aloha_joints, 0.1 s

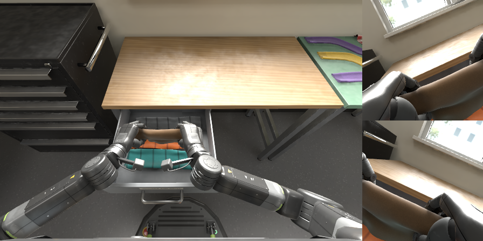R joints 23 26 -68 122 -29 -69 81, 400 7 769, 42 30 -86, 90 0 44, 18, tips 15 31 124, 21 64 125, 4 64 125, -12 62 122, -28 62 110. L joints 3 47 -41 130 -19 -46 77, 400 143 770, 42 -31 -85, -90 0 -44, 17, tips 15 -32 123, 21 -63 125, 4 -65 124, -12 -61 122, -28 -63 109. Torso joints 246. Base. Head 0 52. Camera 105 1 1322, 55 0 -84, 0 -100 0
[0.047, 0.827, -0.710, 2.262, -0.337, -0.807, 1.352, 0.18, 0.015, -0.032, 0.123, 0.021, -0.063, 0.125, 0.004, -0.065, 0.124, -0.012, -0.061, 0.122, -0.028, -0.063, 0.109, 0.397, 0.455, -1.180, 2.122, -0.515, -1.196, 1.415, 0.19, 0.015, 0.031, 0.124, 0.021, 0.064, 0.125, 0.004, 0.064, 0.125, -0.012, 0.062, 0.122, -0.028, 0.062, 0.110, 0.246, 0.000, 0.000, 0.000, 0.000, 0.907]

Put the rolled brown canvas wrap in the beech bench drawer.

[0.043, 0.834, -0.727, 2.269, -0.298, -0.833, 1.344, 0.02, 0.016, -0.036, 0.122, 0.021, -0.061, 0.124, 0.004, -0.065, 0.124, -0.012, -0.061, 0.122, -0.028, -0.063, 0.110, 0.381, 0.459, -1.179, 2.132, -0.476, -1.213, 1.407, 0.04, 0.016, 0.039, 0.122, 0.021, 0.062, 0.124, 0.004, 0.063, 0.125, -0.012, 0.060, 0.121, -0.028, 0.062, 0.110, 0.246, 0.000, 0.000, 0.000, -0.002, 0.906]
